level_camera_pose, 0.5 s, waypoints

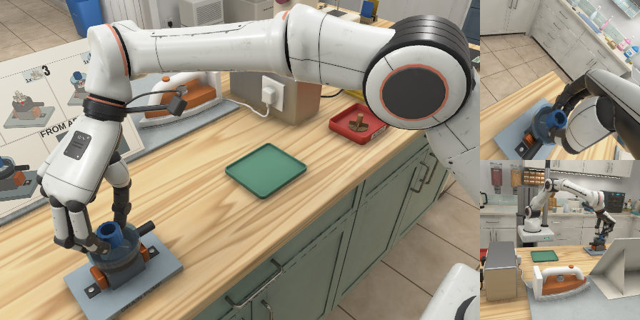R -231 490 413, 2 100 0, -49 1 -87, 28, tips 21 42 175, 33 92 177, 9 91 176, -14 58 84, -30 57 76. Base. Camera 617, -1 64 77, 100 2 0
R442622353502600500451501413028t500500500i500500500m500500500r500500500l500500500 B500500500

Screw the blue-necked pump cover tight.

R442622353500600500405500468014t504529490i498487496m500491497r499503495l500501497
